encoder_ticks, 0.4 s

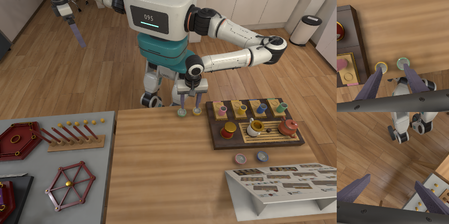R joints 132 73 -99 120 -63 110 -99, 325 -326 301, 0 0 -100, 51 86 0, 128. L joints 91 78 -94 133 -92 88 85, 321 310 100, -1 1 -100, 51 -86 -1, 62. Torso joints 311. Base. Camera 793 468 783, -47 -29 -83, -48 88 -3
3548,2875,921,3409,1331,3301,927,128,3080,2938,974,3559,997,3047,3017,62,311,0,0,2048

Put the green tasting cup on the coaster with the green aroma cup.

3548,2876,922,3410,1331,3301,926,128,3016,2845,940,3536,920,2984,3096,62,311,0,0,2048
